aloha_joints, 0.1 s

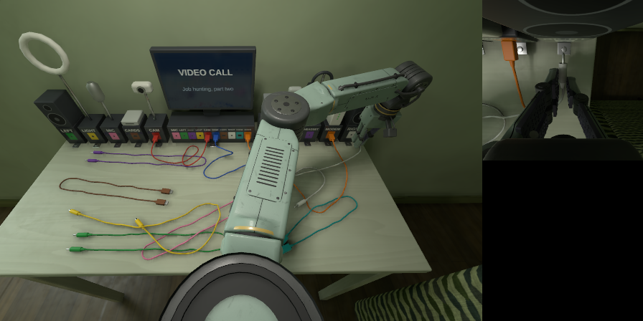R joints 8 95 91 64 -87 -89 -72, 755 -417 68, 14 0 -99, 1 -100 0, 11. Torso joints 608. Base. Head 0 50. Camera 233 0 574, 65 0 -76, 0 -100 0
[0.144, 1.658, 1.580, 1.111, -1.520, -1.561, -1.264, 0.09, 0.608, 0.000, 0.000, 0.000, 0.002, 0.868]

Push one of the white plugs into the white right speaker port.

[0.148, 1.635, 1.587, 1.099, -1.497, -1.534, -1.261, 0.06, 0.609, 0.000, 0.000, 0.000, 0.002, 0.867]
